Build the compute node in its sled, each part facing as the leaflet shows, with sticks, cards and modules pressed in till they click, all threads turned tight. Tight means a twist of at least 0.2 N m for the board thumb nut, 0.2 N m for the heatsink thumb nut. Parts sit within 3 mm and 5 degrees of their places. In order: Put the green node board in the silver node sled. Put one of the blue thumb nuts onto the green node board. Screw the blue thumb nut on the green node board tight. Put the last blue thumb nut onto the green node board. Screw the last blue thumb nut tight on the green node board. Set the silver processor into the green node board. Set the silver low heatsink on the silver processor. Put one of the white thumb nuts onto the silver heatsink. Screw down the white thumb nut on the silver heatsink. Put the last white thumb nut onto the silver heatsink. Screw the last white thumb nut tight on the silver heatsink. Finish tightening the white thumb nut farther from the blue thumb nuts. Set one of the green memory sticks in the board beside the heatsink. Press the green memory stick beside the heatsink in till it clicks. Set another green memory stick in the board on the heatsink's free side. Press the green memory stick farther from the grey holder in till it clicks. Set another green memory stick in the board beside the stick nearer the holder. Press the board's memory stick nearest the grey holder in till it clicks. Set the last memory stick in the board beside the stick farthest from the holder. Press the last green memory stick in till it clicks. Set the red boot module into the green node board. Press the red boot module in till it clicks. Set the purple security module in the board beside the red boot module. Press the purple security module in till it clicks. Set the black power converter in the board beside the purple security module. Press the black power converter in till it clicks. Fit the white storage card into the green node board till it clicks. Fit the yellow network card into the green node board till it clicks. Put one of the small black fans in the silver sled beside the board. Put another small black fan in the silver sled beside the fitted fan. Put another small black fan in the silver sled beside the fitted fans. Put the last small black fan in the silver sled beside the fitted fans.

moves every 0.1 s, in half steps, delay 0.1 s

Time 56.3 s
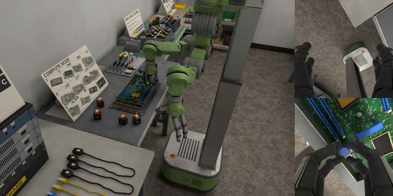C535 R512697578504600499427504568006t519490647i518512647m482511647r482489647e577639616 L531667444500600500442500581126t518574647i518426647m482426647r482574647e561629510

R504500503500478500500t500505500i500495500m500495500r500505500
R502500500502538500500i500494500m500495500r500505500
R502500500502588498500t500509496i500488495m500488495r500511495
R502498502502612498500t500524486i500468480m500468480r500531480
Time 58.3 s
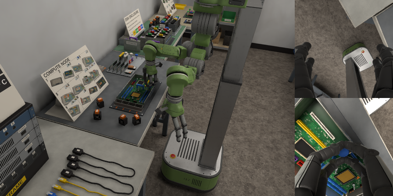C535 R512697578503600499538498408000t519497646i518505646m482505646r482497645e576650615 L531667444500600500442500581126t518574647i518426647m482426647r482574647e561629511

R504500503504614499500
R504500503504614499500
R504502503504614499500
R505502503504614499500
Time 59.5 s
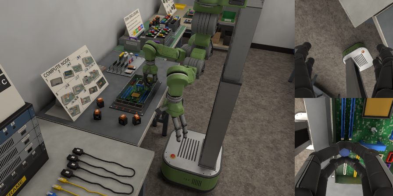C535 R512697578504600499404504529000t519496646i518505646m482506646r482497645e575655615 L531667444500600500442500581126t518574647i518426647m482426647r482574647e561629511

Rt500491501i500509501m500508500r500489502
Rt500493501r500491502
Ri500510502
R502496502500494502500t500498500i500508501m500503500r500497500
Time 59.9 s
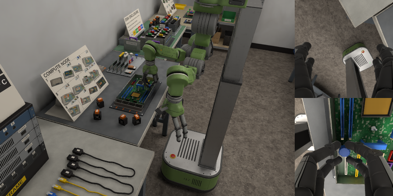C535 R512697578504600499405504530009t519487647i518511646m482513646r482487646e575655615 L531667444500600500442500581126t518574647i518426647m482426647r482574647e561629511

R502490500498456502500t500493500i500509500m500507500r500492500
R502488500498416502500t500492500i500507500m500508500r500492500
R504492501498398502500r500493500
R502496500498394502500
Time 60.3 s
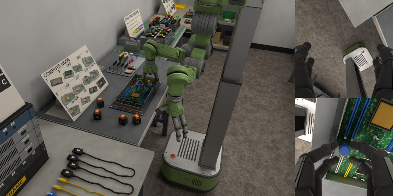C535 R512696578504600499401503489025t519480647i518521647m482520646r482480646e575654615 L531667444500600500442500582126t518574647i518426647m482426647r482574647e561629511

R502498500496394501500
R502498500496394501500
R504500503498394502500
R502498502498394502500
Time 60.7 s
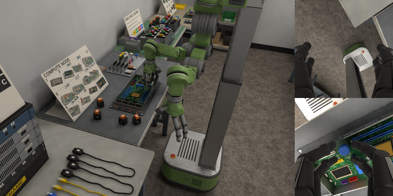C535 R512696578503600500447501415028t519478647i518522647m482522647r482478646e575652615 L531667444500600500442500582126t518574647i518426647m482426647r482574647e561629511

R502498500496394501500
R502498500496400501500
R500500500496430507500
R496498497495458515500
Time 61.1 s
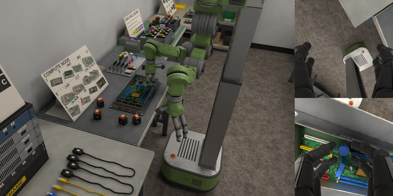C535 R512695578502600499509499400028t519478647i518522647m482522647r482478646e576651615 L531667444500600500442500581126t518574647i518426647m482426647r482574647e561629511

R493500494495462525500
R489500494494454531500
R493506496495464525500
R496508499497480516500
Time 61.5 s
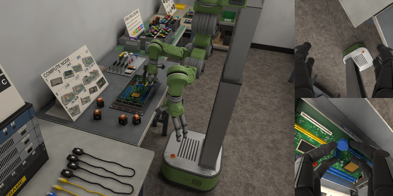C535 R509696577485599493540499408028t519478647i518522647m482522647r482478646e582654618 L531667444500600500442500581126t518574647i518426647m482426647r482574647e561629511

R498506500498492508500
R500502500t500503500i500497500m500497500r500502500
Rt500508500i500495500m500492500r500508500
R504500501500500500500t500505500i500495500m500495500r500510500
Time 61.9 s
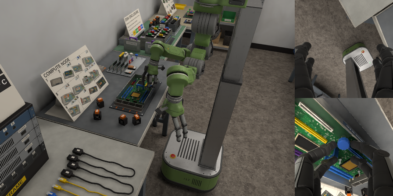C535 R508697576481598491545501411026t519479647i518521647m482521647r482479646e585656619 L531667444500600500442500582126t518574647i518426647m482426647r482574647e561629510

Rt500499500i500499500m500495500r500505500
Rt500502499i500498499r500502500
Rt500517493i500478491m500480491r500518491
Rt500532484i500460477m500463477r500537477
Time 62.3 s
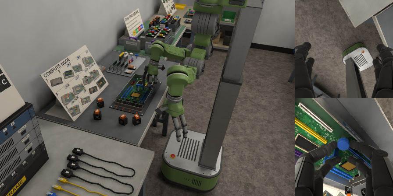C535 R508697576481598491545501411023t519480647i518519647m482515646r482486646e585656619 L531667444500600500442500582126t518574647i518426647m482426647r482574647e561629510

Rt500540475i500450463m500455464r500544464
R502498502500504500500m500463470r500537470
R499498504500524500500i500450463m500463470
R499496504500548500500t500535479i500452467m500465474r500534474
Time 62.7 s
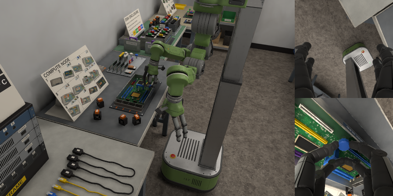C535 R508697577480598492538501408018t519484646i518518646m482505642r482496642e585656619 L531667444500600500442500582126t518574647i518426647m482426647r482574647e561629510

R499496506500558500500t500530484i500458474m500472481r500528481
R499496506500560502500t500529485i500460476m500473483r500527483
R500496508500560502500i500459475m500472482r500528482
R500498508500560500500t499533481i500455470m500468477r500532477
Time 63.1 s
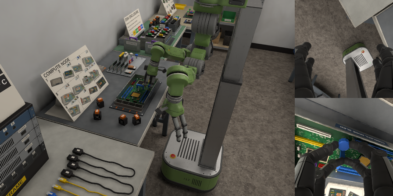C535 R508697578479598500501501400018t519484646i518518646m482505642r482495642e584656618 L531667444500600500442500582126t518574647i518426647m482426647r482574647e561629510

R502498509500560500500t499536478i500451465m500464472r500535472
R502496509500558500500t500537477i500450463m500463470r500537470
R502496509500558500500
R502496509500560500500
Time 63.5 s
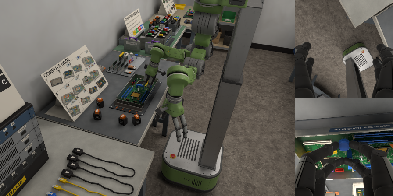C535 R509697580482598510453500412018t518484646i518518646m482505642r482495642e582656616 L531667444500600500442500581126t518574647i518426647m482426647r482574647e561629510

R504496509500560502500
R505496507500560502500
R507498507500560500500
R507496507500556500500
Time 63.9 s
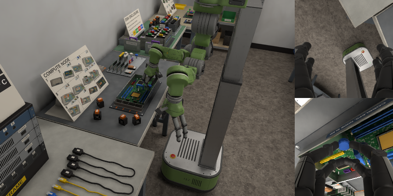C535 R509697581486598517422500437018t518484646i518518646m482505642r482496642e580655614 L531667444500600500442500581126t518574647i518426647m482426647r482574647e561629511

R505496505500534500500
R504496503500512500500
hold
hold
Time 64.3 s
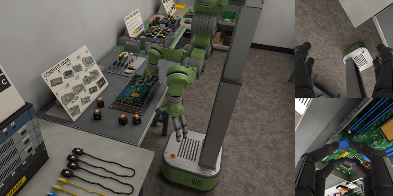C535 R510697582490598519411500455018t518484646i518518646m482505642r482496642e578654613 L531667444500600500442500581126t518574647i518426647m482426647r482574647e561629511

Rt500520491i500470486m500479488r500521488
Rt500499500i500499500m500499500r500501500
Ri500501500m500501500r500499500
R501498504t500499500i500501500
Rt500499499i500501499m500501499r500499499
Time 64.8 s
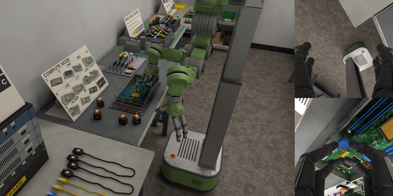C535 R510697582490598519411500455023t518482647i518520647m482507643r482493643e578654613 L531667444500600500442500582126t518574647i518426647m482426647r482574647e561629511

Rt500498500i500501500m500502500r500498500
Rt500494500i500505500m500511502r500489502
Ri500505500m500513503r500487503
Rt501497500i500503500m500512503r500488503
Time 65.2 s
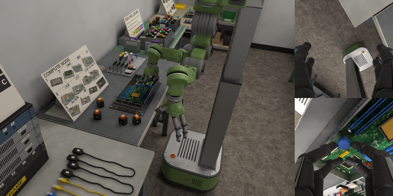C535 R510697582490598519411500455029t518478646i518523647m482512644r482488644e578654613 L531667444500600500442500582126t518574647i518426647m482426647r482574647e561629511

Ri500499500m500508502r500492502
hold
Ri500499500m500503501r500497501
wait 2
R498496498500466500500
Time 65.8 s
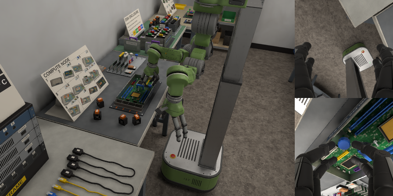C535 R510697582490598519411500455031t519476646i518523647m482523647r482477647e578654613 L531667444500600500442500582126t518574647i518426647m482426647r482574647e561629511

R497492495500430500500
R497492495500418500500
R497496495500418500500
R497500493500418500500
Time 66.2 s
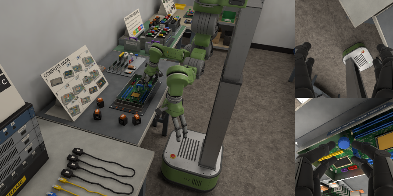C535 R509696581484598514437500423032t519476646i518524647m482523647r482477647e581655614 L531667444500600500442500581126t518574647i518426647m482426647r482574647e561629511

R498500491500416500500
R498498491500416500500
R502498492500418500500
R504498491500418500500
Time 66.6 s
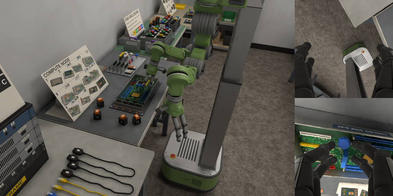C535 R508696578479598502495501400032t519476646i518524647m482523647r482477647e583656617 L531667444500600500442500582126t518574647i518426647m482426647r482574647e561629510

R506500493500424500500t500501500i500499500m500499500r500501500
R503504496500452502500t500504499i500493498m500493498r500507498
R502506500t500501500i500499500m500499500r500501500
R502504500500498500500r500499500
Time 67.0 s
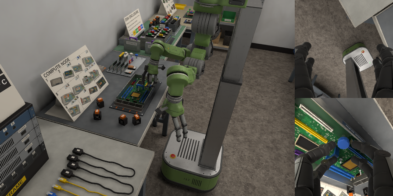C535 R508696576481598491544501410029t519477646i518522646m482522646r482478646e585656619 L531667444500600500442500581126t518574647i518426647m482426647r482574647e561629510

Rt500501501i500499501m500499501r500501501
Rt500507500i500493500m500496500r500504500
Rt500510500i500495500m500495500
Rt499500500i500498500m500495500r500505500
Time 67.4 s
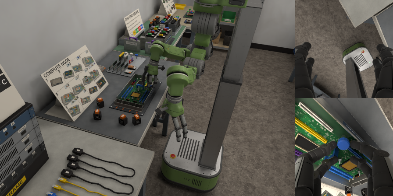C535 R508697576481598491545501411024t519480647i518520647m482520647r482480647e585656619 L531667444500600500442500582126t518574647i518426647m482426647r482574647e561629510

Rt500499499i500500499m500495500r500504500
Rm500495500r500504500
Rt500510497i500488496m500491496r500509496
Rt500522491i500472487m500476487r500524487
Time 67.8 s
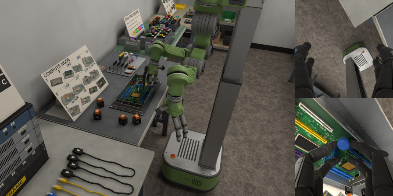C535 R508697576481598491545501411024t519480647i518520647m482514647r482485646e585656619 L531667444500600500442500582126t518574647i518426647m482426647r482574647e561629510

R502498502500504500500t500523491i500470487m500476487r500524487
R501498504500522500500t500520492i500473488m500484492r500516492
R501498506500544500500t500520491i500472487m500484492r500516492
R501498506500554500500t500522490i500469485m500482490r500518490
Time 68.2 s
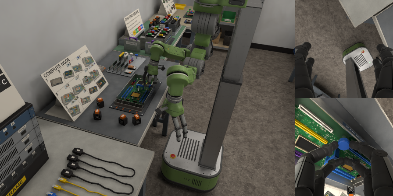C535 R508697577480598492539501408019t518483646i518518646m482505642r482494642e585656619 L531667444500600500442500581126t518574647i518426647m482426647r482574647e561629510

R499498506500556502500t500525487i500464480m500477485r500523486
R500498508500556502500t501529485i500460476m500473482r500527482
R500498508500556500500t501532482i500456472m500469478r500531478
R500498508500556500500t502535479i500453467m500466473r500534474
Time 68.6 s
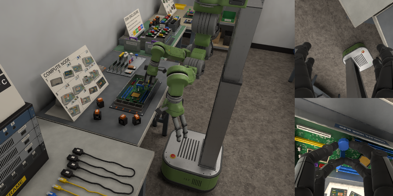C535 R508697578478598501499501400018t517483646i518517646m482505642r482495642e584656618 L531667444500600500442500581126t518574647i518426647m482426647r482574647e561629510

R502498509500556500500t502537476i500450463m500464470r500537470
R502498509500558500500
R502498509500554500500r500536471
R503498507500534502500
